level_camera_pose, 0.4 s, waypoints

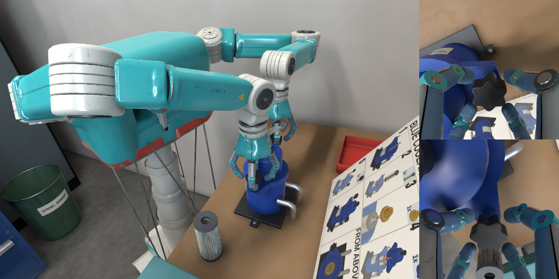R 60 414 458, 0 100 0, -24 0 -97, 46, tips 0 -30 123, 30 0 123, 0 30 123, -30 0 123. L 145 413 612, 0 100 0, 14 0 99, 45, tips 0 30 123, 30 0 123, 0 -29 123, -30 0 123. Base. Camera 596, -6 54 84, 99 12 0
R515603364500600500476500403046t500500500i500500500m500500500r500500500 L536603403500600500514500599045t500500500i500500500m500500500r500500500 B500500500

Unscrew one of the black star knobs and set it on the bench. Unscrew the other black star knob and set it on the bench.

R515603364500600501476500403025t500511500i488500500m500488500r512500500 L536603403500600500514500599025t500490501i490500501m500510501r510500501
